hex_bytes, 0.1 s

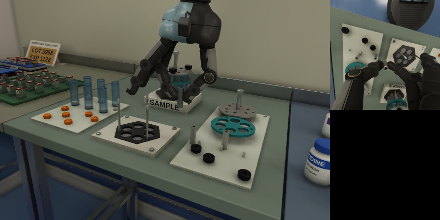R 42 161 508, -7 100 2, -96 -7 27, 6, tips 0 -16 176, 30 100 175, 0 14 178, -30 100 175. Camera 295, 2 37 93, 100 -4 0

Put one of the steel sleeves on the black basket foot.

8178767E27E480C847FFF800800800800800800800800800800800800
